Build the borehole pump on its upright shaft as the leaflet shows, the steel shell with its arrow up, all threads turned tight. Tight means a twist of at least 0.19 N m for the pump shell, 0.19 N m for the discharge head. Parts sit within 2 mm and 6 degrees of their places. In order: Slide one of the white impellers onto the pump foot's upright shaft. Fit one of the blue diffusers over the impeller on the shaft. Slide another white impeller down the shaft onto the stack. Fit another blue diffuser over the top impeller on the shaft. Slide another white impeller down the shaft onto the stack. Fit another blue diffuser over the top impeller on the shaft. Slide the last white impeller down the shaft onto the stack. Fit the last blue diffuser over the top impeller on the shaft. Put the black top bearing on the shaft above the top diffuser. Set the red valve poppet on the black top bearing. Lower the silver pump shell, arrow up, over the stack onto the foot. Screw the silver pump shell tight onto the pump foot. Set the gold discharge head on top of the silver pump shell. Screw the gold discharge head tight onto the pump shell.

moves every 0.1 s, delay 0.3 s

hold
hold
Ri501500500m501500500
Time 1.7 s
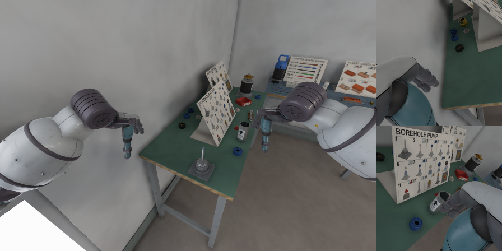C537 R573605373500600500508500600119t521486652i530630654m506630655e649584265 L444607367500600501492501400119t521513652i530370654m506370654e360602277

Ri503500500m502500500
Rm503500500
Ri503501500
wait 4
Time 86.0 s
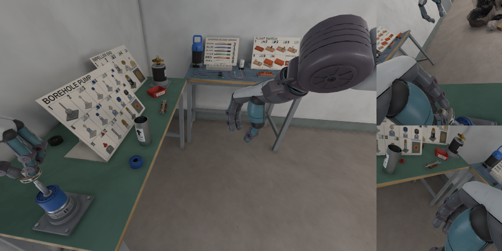C537 R537568337500600500465500594034t521531653i534585655m509585654e652509260 L408570304506600504411507455008t521457653i534428655m509429654e331575211

hold
L499502500499500500500t501494498i499504498m501500500
L499504499498499500500i499504498
L499504499t501496499i499504499
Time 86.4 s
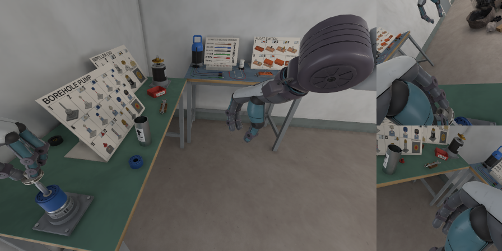C537 R537568337500600500465500594034t521531653i534585655m509585654e652509260 L408570304507600504411508455009t521458653i534429655m509429653e331575211

L499504499499499500500t502495499m500501500
L499504500499499500500t502491498i498507498m499503499
L500505500
L500505500t501492498i499506498
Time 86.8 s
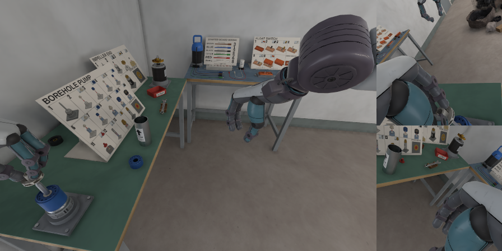C537 R537568337500600500465500594034t521531653i534585655m509585654e652509260 L408572304507600502411507454009t521457653i534428655m509428654e331576210

L500505500t501494498m500501499
L500505500i499505499m500501500
L500505500t502495499
L500506500i499505498m500501500
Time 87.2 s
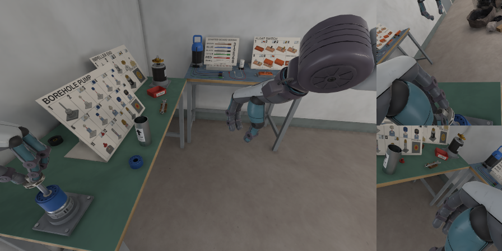C537 R537568337500600500465500594034t521531653i534585655m509585654e652509260 L408573304507600501412506453008t522457653i534429655m509429654e331576210

L500505500
L500505500t501496499i499504498
L500505500m501500500
L500506500i499503499
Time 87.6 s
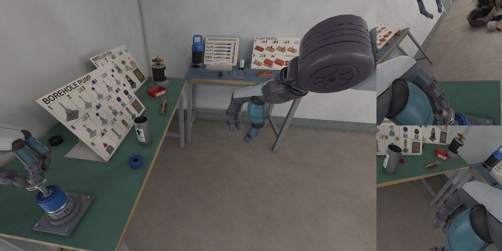C537 R537568337500600500465500594034t521531653i534585655m509585654e652509260 L408576304507600501412506453008t522458653i534429655m509429654e331578209

L500505500
L500503500t501495499i499504499
Lm499500500
hold
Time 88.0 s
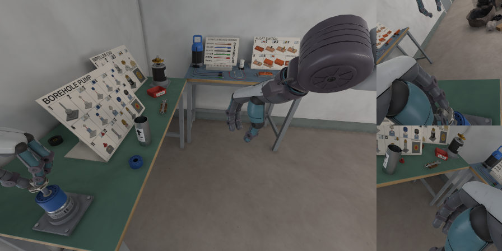C537 R537568337500600500465500594034t521531653i534585655m509585654e652509260 L408578304507600501412506453009t522458653i534429655m509429654e332579208

Lt501496499
hold
L500505500t501497499i499504499
L500514499
